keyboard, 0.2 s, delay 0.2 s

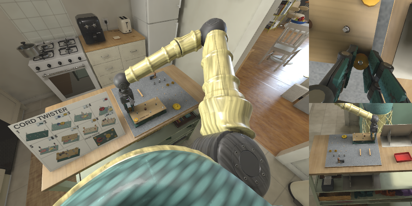R -169 607 469, 0 100 0, -93 0 -37, 23. Base. Head -36 50. Camera 1595, 0 76 65, 100 0 0

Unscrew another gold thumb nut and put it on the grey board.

> q22 x22
